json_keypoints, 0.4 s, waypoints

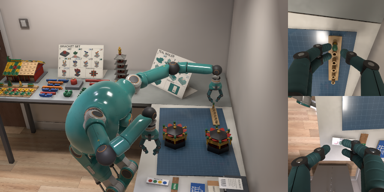R 406 -205 923, 0 0 -100, 94 35 0, 24, tips 0 -21 145, 12 20 146, -12 20 147. L 569 569 846, 0 0 -100, 94 35 1, 17, tips 0 18 145, 12 -17 146, -12 -17 146. Base. Camera 944 -1391 2008, -37 78 -50, 91 41 -3
{"right": {"points": [405.4, -204.6, 1042.6, 385.3, -212.8, 922.5, 426.4, -197.3, 922.6], "thumb": [0.0, -21.0, 145.4], "index": [11.5, 20.0, 146.3], "middle": [-11.5, 20.0, 146.9]}, "left": {"points": [568.5, 568.2, 965.7, 586.6, 575.0, 845.8, 551.4, 562.1, 845.6], "thumb": [0.0, 17.7, 145.0], "index": [11.5, -16.9, 146.2], "middle": [-11.5, -16.7, 146.4]}, "base": [0.0, 0.0, 0.000]}

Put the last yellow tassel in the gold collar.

{"right": {"points": [405.4, -204.6, 1042.5, 385.4, -212.7, 922.5, 426.4, -197.3, 922.6], "thumb": [0.0, -20.8, 145.3], "index": [11.5, 19.4, 146.4], "middle": [-11.5, 20.1, 146.8]}, "left": {"points": [568.1, 568.2, 948.9, 582.6, 574.0, 829.0, 555.0, 563.8, 828.8], "thumb": [0.0, 12.5, 145.0], "index": [11.5, -11.5, 146.3], "middle": [-11.5, -10.8, 146.4]}}
